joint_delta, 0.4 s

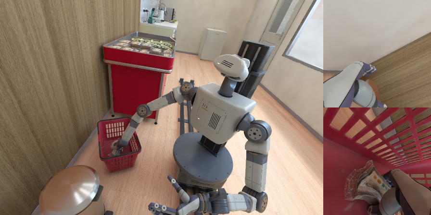R joints 48 36 -121 38 56 -43 91, 429 -553 30, -40 -16 -90, 59 -80 -12, 42, tips 17 13 124, 20 68 125, 4 72 127, -12 84 121, -28 90 109. L joints 12 27 -10 116 59 -29 77, 579 123 577, 30 -94 14, -95 -29 10, 96, tips 15 12 123, 21 -106 124, 4 -106 125, -13 -107 122, -28 -104 102. Torso joints 198. Base. Camera 813 284 1124, -60 -59 -55, -75 64 13

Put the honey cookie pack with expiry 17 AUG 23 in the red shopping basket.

R475472514438522517468484t498513499i501496499m500493498r500497500l500499500 B500500500
